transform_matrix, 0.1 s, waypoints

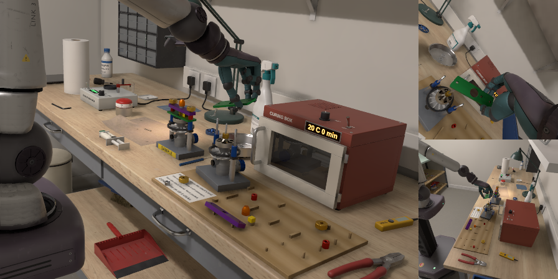R 570 37 236, 29 -19 -94, 95 19 26, 27, tips 15 26 124, 24 68 125, 7 68 125, -11 42 56, -22 41 51. Base. Camera -97 -702 456, 58 75 -31, 80 -59 7
matrix: -0.128 0.947 0.295 0.570 0.963 0.189 -0.189 0.037 -0.235 0.260 -0.937 0.236; gripper: 0.027; thumb: 0.015 0.026 0.124; index: 0.024 0.068 0.125; middle: 0.007 0.068 0.125; ring: -0.011 0.042 0.056; little: -0.022 0.041 0.051
base: 0.000 0.000 0.000

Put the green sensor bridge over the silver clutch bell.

matrix: -0.017 0.983 0.181 0.576 0.990 0.043 -0.137 0.041 -0.142 0.177 -0.974 0.229; gripper: 0.013; thumb: 0.017 0.046 0.118; index: 0.022 0.056 0.122; middle: 0.006 0.059 0.122; ring: -0.011 0.043 0.056; little: -0.021 0.041 0.052
base: 0.000 0.000 -0.001
